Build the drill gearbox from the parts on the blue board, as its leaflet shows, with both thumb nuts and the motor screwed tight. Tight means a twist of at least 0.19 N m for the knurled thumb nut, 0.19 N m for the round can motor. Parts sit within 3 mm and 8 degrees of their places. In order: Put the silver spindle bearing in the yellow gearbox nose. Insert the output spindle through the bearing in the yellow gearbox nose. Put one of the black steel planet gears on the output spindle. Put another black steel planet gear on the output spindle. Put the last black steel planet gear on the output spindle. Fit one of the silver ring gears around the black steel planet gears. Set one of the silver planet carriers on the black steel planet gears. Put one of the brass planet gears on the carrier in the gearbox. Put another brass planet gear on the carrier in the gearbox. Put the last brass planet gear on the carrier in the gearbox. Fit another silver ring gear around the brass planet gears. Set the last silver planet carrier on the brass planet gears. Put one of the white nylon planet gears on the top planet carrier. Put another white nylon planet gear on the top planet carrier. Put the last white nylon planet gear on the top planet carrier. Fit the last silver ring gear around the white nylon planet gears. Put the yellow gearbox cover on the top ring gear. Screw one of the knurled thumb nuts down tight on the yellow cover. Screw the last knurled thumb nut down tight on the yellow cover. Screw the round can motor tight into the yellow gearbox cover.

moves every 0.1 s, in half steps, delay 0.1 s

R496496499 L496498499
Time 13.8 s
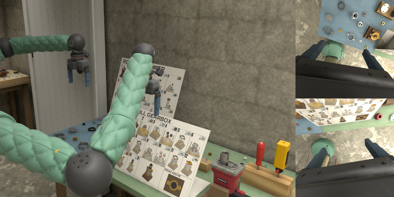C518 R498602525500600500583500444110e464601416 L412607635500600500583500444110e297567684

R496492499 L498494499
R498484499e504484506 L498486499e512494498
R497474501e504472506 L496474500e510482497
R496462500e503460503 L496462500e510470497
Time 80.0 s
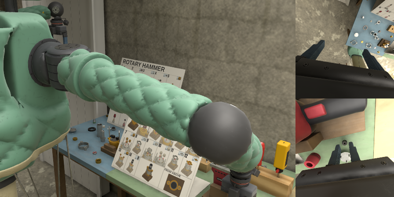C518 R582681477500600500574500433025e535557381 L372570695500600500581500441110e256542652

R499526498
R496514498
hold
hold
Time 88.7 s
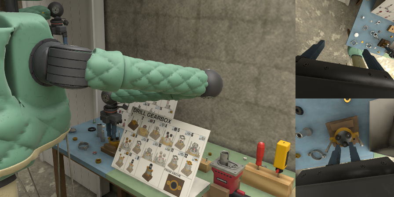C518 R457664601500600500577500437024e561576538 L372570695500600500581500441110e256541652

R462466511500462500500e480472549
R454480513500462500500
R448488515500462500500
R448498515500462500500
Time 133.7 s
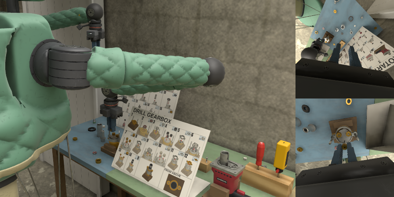C518 R458658600500600500580500440014e562566540 L434571653500600500531500595024e314543680

R498520497500500500500
R499514498e495504508
R501514497
R502510499
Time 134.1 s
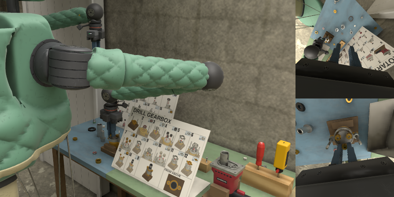C518 R458664600500600500580500440014e561569541 L434571653500600500531500595024e314543680

hold
hold
hold
R501498497500500500510
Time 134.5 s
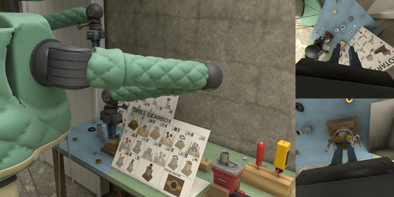C518 R458665600500600500580500440014e561569541 L434571653500600500531500595024e314543680

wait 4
L500496496
hold
hold
R496484498500498500500 L500498496
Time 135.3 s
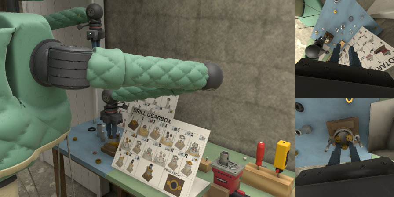C518 R458665600500600500580500440024e561569541 L434571653500600500531500595024e314543680

R493462500500496500500
R470450509500486500500
R434456519500474500500
R403476528500464500500e440492599
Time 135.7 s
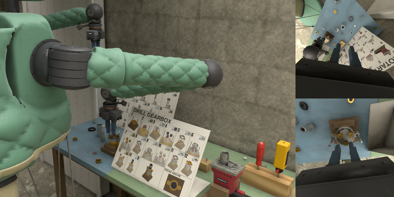C518 R455659601500600500583500444024e560566543 L433571653500600500531500595024e314543680

R391498533500462500500e425506608
R392518530500462500500e421518601
R392532525500460500500
R398540524502460499500
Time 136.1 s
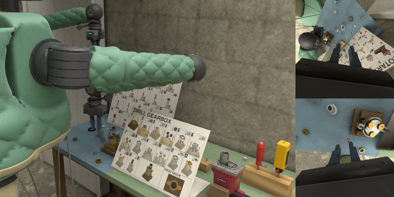C518 R434658608500600499594500467024e546567564 L433571653500600500531500595024e314543680

R398550521503460501500
R403558521501462502500e413542569
R407564521501462502500e412542563
R406562526501460502500e406538561
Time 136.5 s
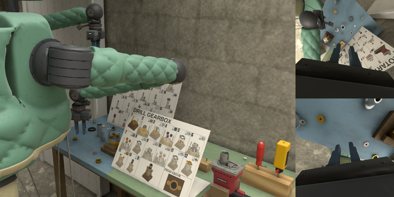C518 R414669613500600500600500494024e528575580 L433571653500600500531500595024e315543680

R406556533500460500500
R412526548500462500500
R418490561501462502500
R430454570503462501500e430466547
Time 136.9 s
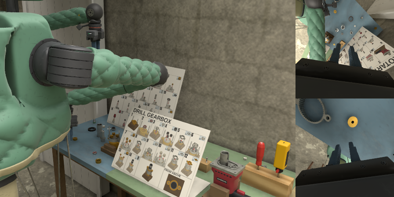C518 R394680621501600499597500522024e508581593 L433571653500600500531500595024e315543680

R443432572503460501500
R455428569500464500500
R467440557500472500500
R479460538501482502500
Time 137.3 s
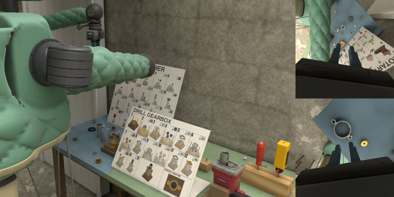C518 R382669636500600500588500548024e495572601 L433571653500600500531500595024e315543680

R490480518
hold
hold
hold
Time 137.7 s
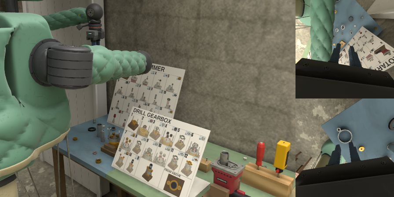C518 R379664641500600500583500555024e493570603 L433571653500600500531500595024e315543680

hold
hold
L501496495
R501496497
hold
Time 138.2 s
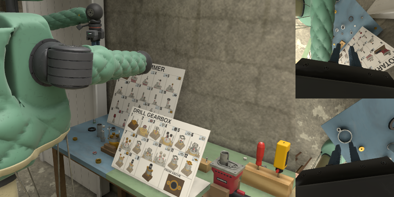C518 R379664641500600500584500555024e493570603 L433571653500600500531500595024e315543680

hold
hold
R501520497500500500540
R501542497500500500540e490526499
R501556497500500500540
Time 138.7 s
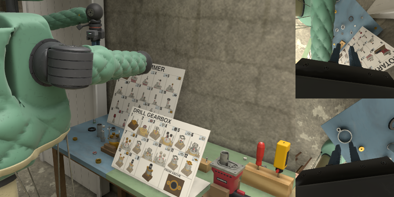C518 R379665641500600500584500555024e492571603 L433571653500600500531500595024e315543680

R499554498500500500540
R501558497502500499526
R501556497
R500550496
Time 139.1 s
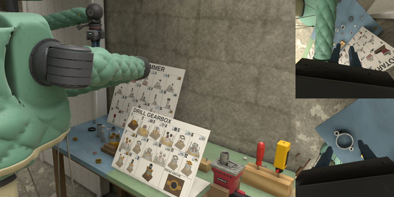C518 R379678641500600500584500555073e490577602 L433571653500600500531500595024e315543680

R501538497500500500500
R501518497
R501504497
hold
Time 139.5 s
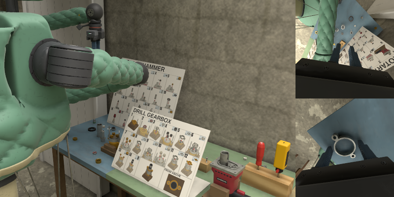C518 R379686641500600500584500555073e489583602 L433571653500600500531500595024e315543680

hold
R499496498500500500460
R499496498500500500460
R501498497500500500460
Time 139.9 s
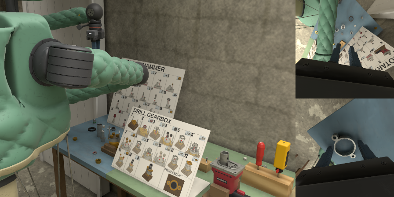C518 R379686641500600500584500555061e489583602 L433571653500600500531500595024e315543680

R501498497500500500490
R503484498500500500490e499492503
R505458497500502500490e505478504
R520434490500504500500e525464499
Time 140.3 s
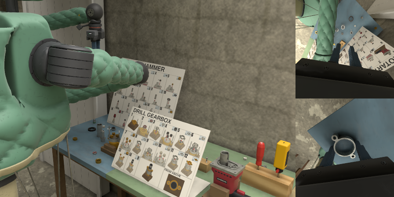C518 R379685641500600500584500555057e489582602 L433571653500600500531500595024e315543680

R541422475500504500500e551460488
R568426466500506500500e574458476
R586440457500506500500e587460466
R594456455500506500500e587468459
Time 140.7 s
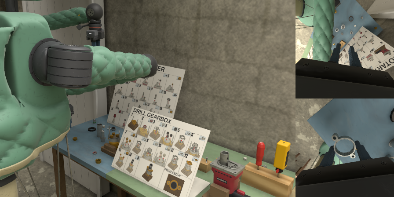C518 R389670636500600500586500552057e499573600 L434571653500600500531500595024e315543680

R596462454500508500500e591470453
R595464452500508500500e592468447
R595464452499506498500
R598464453499506498500
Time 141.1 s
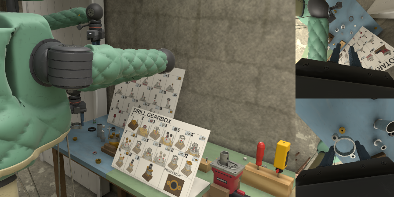C518 R409663627500600501588500547057e518565590 L434571653500600500531500595024e315543680

R596464454498506501500
R598464453498506501500e582470427
R596464454500506500500e577466426
R596462454499508498500e575464422
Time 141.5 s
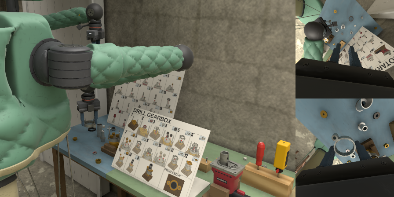C518 R429656618500600500590500544057e536558576 L434571653500600500531500595024e315543680

R595464452499508498500e572470417
R595464452500506500500e570468411 Le505508501
R596464454500506500500
R583476459500506500500
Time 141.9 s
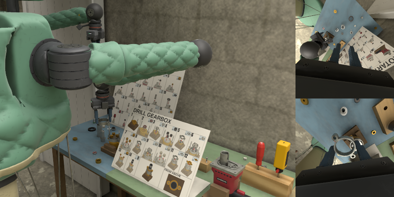C518 R449649609500600501592500539057e552550558 L434571653500600500531500595024e314543680

R565498468
R537512480499502498500
R515508491499502498500
hold
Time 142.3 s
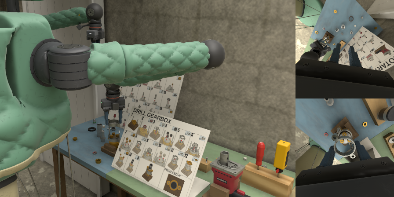C518 R460649603500600500593500536057e561548544 L434571653500600500531500595024e314543680

hold
hold
R501512497
R501528497e497518507
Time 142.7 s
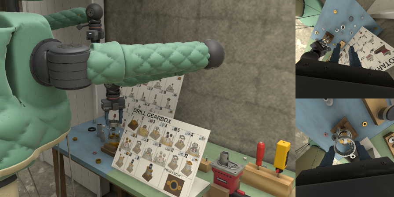C518 R460649604500600500593500536057e561548544 L433571653500600500531500595024e314543680

R501528497
R499518498
R499522498
R501532497
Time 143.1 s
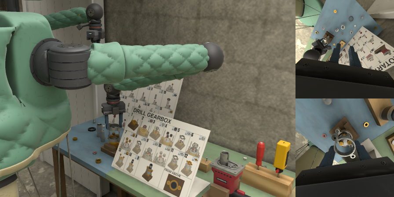C518 R460655604500600500593500536057e560551545 L434571653500600500531500595024e314543680

R501536497
R501534497
R501532497
R501528497e496520505
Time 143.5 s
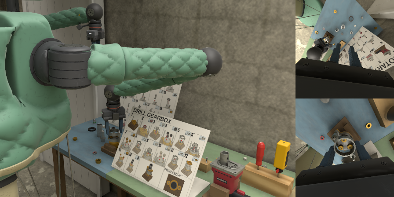C518 R461662604500600500593500536057e560556545 L434571653500600500531500595024e314543680

R501516497e498512504
Re498504504
hold
hold
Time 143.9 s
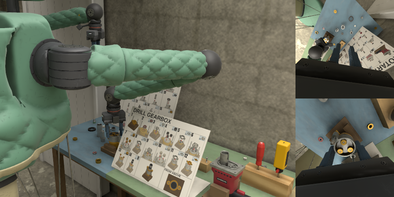C518 R461666604500600500593500536057e559558546 L433571653500600500531500595024e314543680

R499498498500500500510
R499498498500500500508
hold
hold
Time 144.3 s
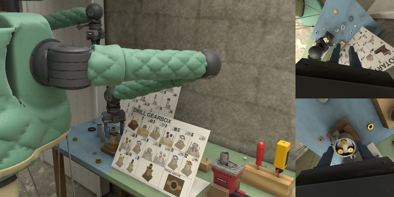C518 R460666604500600500593500536067e559558546 L434571653500600500531500595024e314543680

R501486497
R501466497
R503438498
R508412502
